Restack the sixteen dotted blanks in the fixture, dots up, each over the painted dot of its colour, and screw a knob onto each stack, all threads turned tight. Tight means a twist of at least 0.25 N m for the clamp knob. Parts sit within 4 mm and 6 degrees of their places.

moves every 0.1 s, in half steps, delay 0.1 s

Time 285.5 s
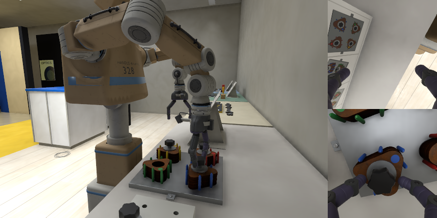C511 R529568391500600500538500592048t500467646i500532646e488468370 L523558503500600500401500489102t500560646i500441647e540459545

R498496501500384500500e504494507
R497496502500386500500e503504505
R497498499500386500500e502508499
R497498499500384500500
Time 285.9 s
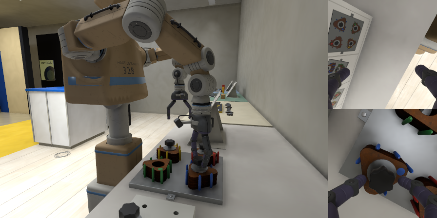C511 R529568391500600500458500591048t500467646i500532646e488468370 L523558504500600500401500489102t500560646i500441647e540459545

R498498501500382500500e504506507
R497498502500386500500
R497496502500388500500e503502505
R498494501501386497500e501504502
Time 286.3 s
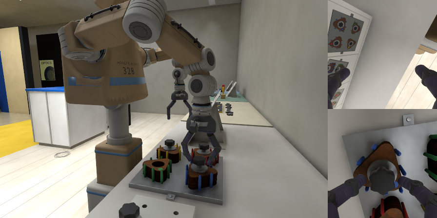C511 R529568391499600500404499528048t500467646i500532646e488467371 L523558503500600500401500489102t500560646i500441647e540459545

R497498499500386500500
R496498501500386500500e504504507
R497496502500384500500
R498498501500386500500e503502501
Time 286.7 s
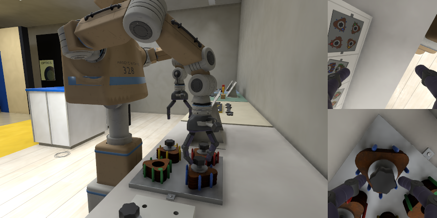C511 R529568391499600500415499448048t500467646i500532646e488467371 L523558503500600500401500489102t500560646i500441647e540459545

R498498501499386498500e502502503
R498498501502386499500e501502502
R496496501500384500500e501506502
R498494501500386500500t500506500i500495500
